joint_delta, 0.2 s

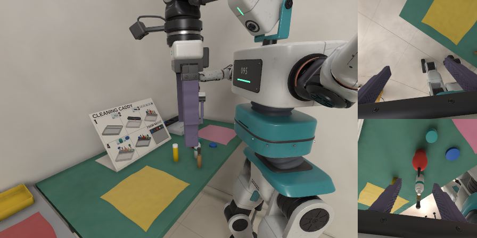R joints 108 109 -112 134 -76 74 -57, 272 -313 159, 8 44 -89, -98 18 0, 73. L joints 130 53 -104 113 -61 98 -121, 374 231 346, 0 0 -100, 0 -100 0, 128. Torso joints 382. Base. Camera 412 580 480, -6 -95 -32, -100 8 -5

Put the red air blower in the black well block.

R501503481498491487494500 L500501500501500500500500 B500500500
